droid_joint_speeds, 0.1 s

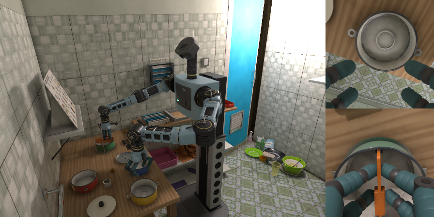R joints 57 38 -58 56 -117 83 118, 577 -344 82, 1 0 -100, 26 97 0, 0, tips 19 -8 130, 19 6 131, -19 12 130, -19 -12 131. L joints 73 51 -80 94 80 -87 63, 505 250 170, 0 0 -100, -93 -36 0, 51, tips 19 34 117, 19 -33 117, -19 -33 117, -19 34 117. Torso joints 754. Base. Camera 701 1034 817, -36 -86 -37, -91 41 -5

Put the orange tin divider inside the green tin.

[-0.02, -0.03, -0.01, -0.10, -0.01, -0.06, -0.05, 1.00, 0.000, 0.000, 0.000, 0.000, 0.000, 0.000, 0.000, 0.000, 0.000, 0.000, 0.000, 0.000, 0.00, 0.00, 0.00, 0.00, 0.00, 0.00, 0.00, 0.54, 0.000, 0.000, 0.000, 0.000, 0.000, 0.000, 0.000, 0.000, 0.000, 0.000, 0.000, 0.000, 0.000, 0.000, 0.000, 0.00]
